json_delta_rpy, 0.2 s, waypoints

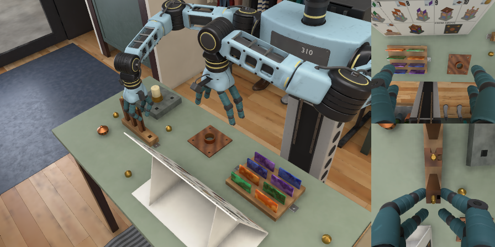R 471 -403 128, 0 0 -100, -100 0 0, 17, tips 19 -16 131, 19 17 131, -19 16 131, -19 -16 131. L 408 -52 314, 0 0 -100, 0 -100 0, 112, tips 19 66 131, 19 -66 131, -19 -66 131, -19 66 131. Base. Camera 902 434 895, -45 -59 -67, -74 67 -10

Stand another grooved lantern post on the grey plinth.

{"right": {"position": {"x": 0.1, "y": -0.1, "z": -0.4}, "grip": 0.17, "thumb": {"thumb_x": 0.0, "thumb_y": -1.6, "thumb_z": -0.1}, "index": {"index_x": 0.0, "index_y": 1.0, "index_z": -0.2}, "middle": {"middle_x": 0.0, "middle_y": -3.2, "middle_z": 0.0}, "ring": {"ring_x": 0.0, "ring_y": 4.0, "ring_z": 1.0}}, "left": {"position": {"x": 0.0, "y": -0.1, "z": -0.1}, "rotation": {"roll": -0.1, "pitch": 0.0, "yaw": 0.0}}, "base": {"forward": -0.1, "left": 0.0, "turn_left": 0.0}}
